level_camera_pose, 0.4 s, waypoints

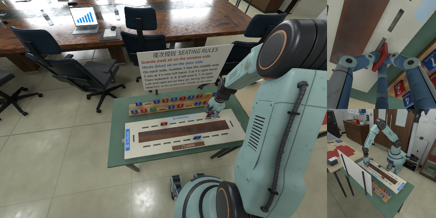R 310 663 401, 1 100 -2, -16 2 99, 3, tips 0 -13 146, 5 6 144, -6 5 144. Base. Camera 719, 0 83 55, 100 0 0
R577666350501600498484502599003t500500500i500500500m500500500 B500500500

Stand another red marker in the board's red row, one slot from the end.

R577672350501600498483503599008t500523486i487484488m513484488
